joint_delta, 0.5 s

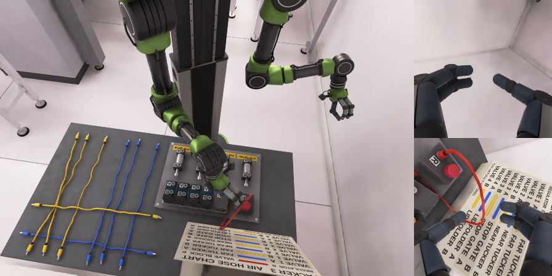R joints -9 -4 117 2 -105 -15, 524 -118 221, 68 31 -67, 61 28 74, 54, tips 0 -36 134, 12 35 135, -12 35 135. L joints 63 -9 120 20 -99 -74, 384 479 244, 87 -17 -47, -43 21 -88, 31, tips 0 24 129, 12 -24 130, -12 -24 130. Torso joints 780. Base. Camera 697 -314 1073, -46 21 -86, 38 92 2

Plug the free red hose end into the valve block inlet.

R483555371498574514501t500500500i500500500m500500500 L500500500500500500501t500500500i500500500m500500500 B500500500
